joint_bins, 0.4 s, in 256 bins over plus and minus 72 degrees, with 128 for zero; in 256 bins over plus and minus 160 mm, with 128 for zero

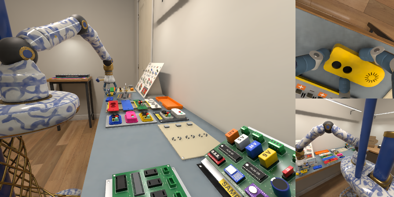R joints -57 54 2 76 -3 48 -22, 355 484 18, 1 1 -100, 12 99 1, 48, tips 0 -32 146, 28 15 146, -28 16 146. Torso joints 577. Base. Camera 401 -608 265, 23 94 -26, 97 -23 2

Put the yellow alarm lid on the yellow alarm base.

133 111 129 136 128 137 123 58 128 128 128 128 128 128 128 128 128 128 128 128 128
